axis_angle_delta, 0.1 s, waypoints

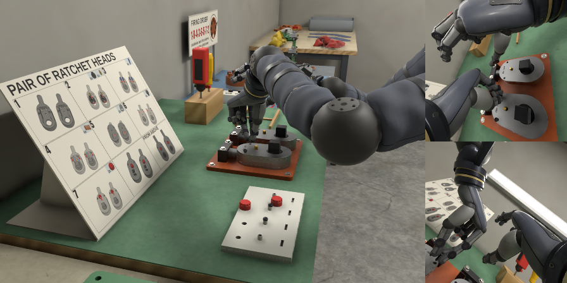R 581 -34 146, 85 20 -48, 43 25 87, 87, tips 15 -4 124, 23 97 125, 6 97 125, -10 40 66, -21 39 60. L 550 29 63, 0 1 -100, -58 81 1, 0, tips 15 -38 124, 24 -52 126, 7 -52 126, -10 -40 63, -21 -40 57. Base. Camera 366 967 422, 27 -89 -37, -96 -29 0

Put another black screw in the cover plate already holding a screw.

right position: 0.0 0.0 0.0; rotation: -0.83 0.18 0.52 0.8; gripper: 8.7; thumb: 0.0 -0.1 0.0; index: 0.0 0.0 0.0; middle: 0.0 0.0 0.0; ring: 0.0 0.1 -0.1; little: 0.0 0.0 0.0
left position: 0.0 0.0 -0.4; gripper: 0.0; thumb: 0.0 -0.4 -0.1; index: 0.0 0.3 -0.1; middle: 0.0 0.3 -0.1; ring: 0.0 0.0 0.0; little: 0.0 0.0 0.0
base: 0.0 0.0 -0.1
